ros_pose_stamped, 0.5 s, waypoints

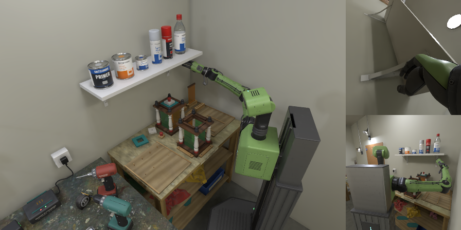R 573 -603 439, 89 -46 0, 35 68 65, 26, tips 15 26 124, 24 67 125, 6 68 125, -10 40 66. Base. Camera 173 846 1067, 28 -76 -58, -95 -31 -5
pose: {position: {x: 0.5733, y: -0.6032, z: 0.4388}, orientation: {x: 0.395, y: 0.589, z: 0.082, w: 0.701}}
gripper: {position: 0.0260}
thumb: {thumb_x: 0.0150, thumb_y: 0.0265, thumb_z: 0.1241}
index: {index_x: 0.0238, index_y: 0.0673, index_z: 0.1253}
middle: {middle_x: 0.0060, middle_y: 0.0677, middle_z: 0.1254}
ring: {ring_x: -0.0099, ring_y: 0.0400, ring_z: 0.0660}
base: {forward: 0.0000, left: 0.0000, turn_left: 0.000}

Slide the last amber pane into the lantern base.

pose: {position: {x: 0.5673, y: -0.7252, z: 0.4159}, orientation: {x: 0.601, y: 0.427, z: -0.012, w: 0.675}}
thumb: {thumb_x: 0.0152, thumb_y: 0.0264, thumb_z: 0.1241}
middle: {middle_x: 0.0060, middle_y: 0.0677, middle_z: 0.1253}
ring: {ring_x: -0.0099, ring_y: 0.0400, ring_z: 0.0661}
